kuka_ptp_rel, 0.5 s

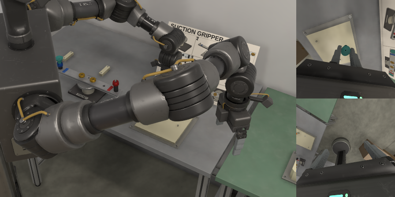R joints 126 25 -126 89 -72 33 148, 574 -268 417, 0 0 -100, 0 -100 0, 110. L joints 80 27 -108 72 -66 -2 -119, 580 270 94, 0 0 -100, 97 26 0, 26. Torso joints 939. Base. Camera 104 -1017 1311, 22 71 -67, 96 -26 3

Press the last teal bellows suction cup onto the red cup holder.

R: PTP_REL {A1 -0.39, A2 0.17, A3 -0.07, A4 0.06, A5 0.28, A6 -0.35, A7 0.02}
L: PTP_REL {A1 5.78, A2 16.86, A3 -0.60, A4 30.31, A5 -4.03, A6 -5.71, A7 -5.14}
L: GRIP(23.7)
SET_torso({t1 3.3})
